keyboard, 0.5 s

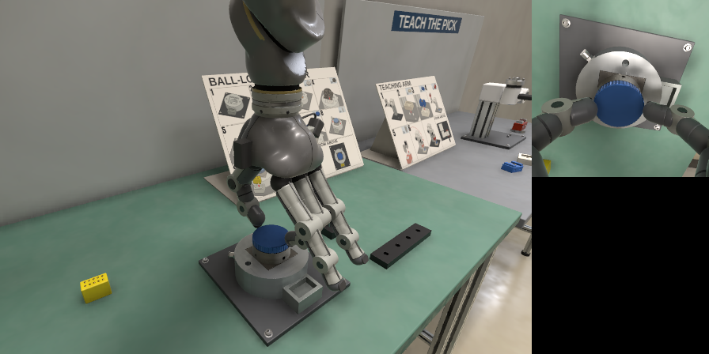R 14 254 355, 0 100 0, 72 0 -70, 46, tips 0 -36 160, 30 117 164, 0 33 162, -30 120 160. Base. Camera 337, 0 43 91, 100 -1 0

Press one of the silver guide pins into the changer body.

> d32 r9 w53 k1 q26 l1 x24 thumb 0 6 1 middle 0 -7 0
